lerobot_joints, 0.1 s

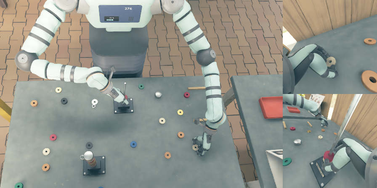R joints 65 49 -67 117 65 -53 80, 432 9 103, -24 41 -88, 86 50 0, 17, tips 14 19 91, 14 58 92, 5 38 52. L joints 52 45 -37 46 97 -42 18, 675 344 -2, 8 -46 -88, -99 -17 0, 16, tips 14 -18 90, 14 -57 91, 5 -37 61. Torso joints 213. Base. Camera 899 -54 1142, -42 13 -90, 9 99 10
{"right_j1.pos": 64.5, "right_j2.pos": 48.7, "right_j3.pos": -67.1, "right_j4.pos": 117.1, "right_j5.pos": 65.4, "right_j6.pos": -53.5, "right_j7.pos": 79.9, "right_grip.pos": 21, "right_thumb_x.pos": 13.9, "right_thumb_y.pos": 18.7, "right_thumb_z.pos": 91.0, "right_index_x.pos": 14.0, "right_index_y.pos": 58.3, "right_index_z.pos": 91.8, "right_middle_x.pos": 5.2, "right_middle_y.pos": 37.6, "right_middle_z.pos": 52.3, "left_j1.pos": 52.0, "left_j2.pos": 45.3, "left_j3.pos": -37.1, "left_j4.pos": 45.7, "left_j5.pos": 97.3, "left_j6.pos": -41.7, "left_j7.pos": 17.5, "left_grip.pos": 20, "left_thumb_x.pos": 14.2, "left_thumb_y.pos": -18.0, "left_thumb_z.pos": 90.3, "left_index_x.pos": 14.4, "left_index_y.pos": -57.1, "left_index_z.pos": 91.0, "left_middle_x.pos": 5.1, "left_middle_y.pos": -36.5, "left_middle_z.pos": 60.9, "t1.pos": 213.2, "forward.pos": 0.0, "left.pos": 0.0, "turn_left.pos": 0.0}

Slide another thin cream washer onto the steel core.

{"right_j1.pos": 64.1, "right_j2.pos": 48.5, "right_j3.pos": -67.3, "right_j4.pos": 116.6, "right_j5.pos": 65.0, "right_j6.pos": -53.0, "right_j7.pos": 79.3, "right_grip.pos": 22, "right_thumb_x.pos": 13.7, "right_thumb_y.pos": 17.8, "right_thumb_z.pos": 90.9, "right_index_x.pos": 14.0, "right_index_y.pos": 59.2, "right_index_z.pos": 91.8, "right_middle_x.pos": 5.2, "right_middle_y.pos": 37.7, "right_middle_z.pos": 53.1, "left_j1.pos": 52.0, "left_j2.pos": 45.1, "left_j3.pos": -37.0, "left_j4.pos": 45.3, "left_j5.pos": 97.4, "left_j6.pos": -41.7, "left_j7.pos": 17.1, "left_grip.pos": 1, "left_thumb_x.pos": 15.2, "left_thumb_y.pos": -33.1, "left_thumb_z.pos": 85.3, "left_index_x.pos": 17.4, "left_index_y.pos": -42.2, "left_index_z.pos": 83.4, "left_middle_x.pos": 5.1, "left_middle_y.pos": -36.5, "left_middle_z.pos": 57.9, "t1.pos": 213.1, "forward.pos": 0.1, "left.pos": -0.1, "turn_left.pos": 0.0}
